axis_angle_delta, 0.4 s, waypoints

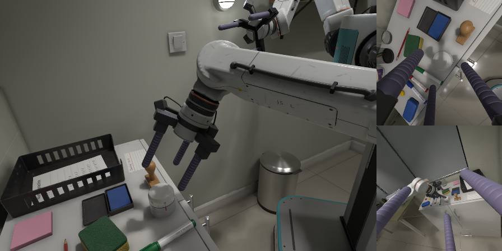R 456 138 374, 49 87 -7, 83 -44 33, 116. L 557 509 117, 44 22 -87, 3 -97 -23, 90. Camera 368 868 407, 32 -85 -42, -95 -32 -7

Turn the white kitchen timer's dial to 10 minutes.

right position: 0.0 0.0 0.0; rotation: 0.46 -0.73 0.51 0.1
left position: 0.7 0.0 -1.1; rotation: -0.06 1.00 0.02 1.9
